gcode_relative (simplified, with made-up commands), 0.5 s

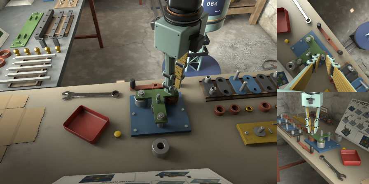R 759 -350 100, 0 0 -100, -69 72 0, 28. Camera 1179 -469 562, -65 0 -76, 6 100 -5

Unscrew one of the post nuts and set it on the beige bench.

G91 G1 X0.0 Y0.0 Z0.0 A0.0 B0.0 C-17.5 S0.2
